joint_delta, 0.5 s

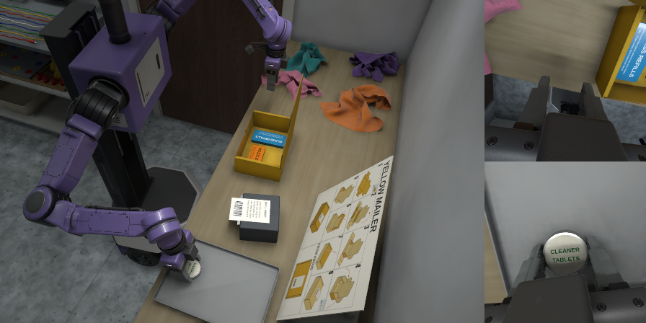R joints 151 116 38 108 -76 -107 39, 417 -537 822, 24 -1 -97, -6 -100 0, 55. L joints 139 23 40 95 -21 -81 61, 519 148 947, 0 0 -100, -6 -100 0, 40. Torso joints 652. Base. Camera 634 -915 1766, -13 63 -76, 98 22 1

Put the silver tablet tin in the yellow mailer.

R487472549507559453535497 L500501500501500500500500 B500500500
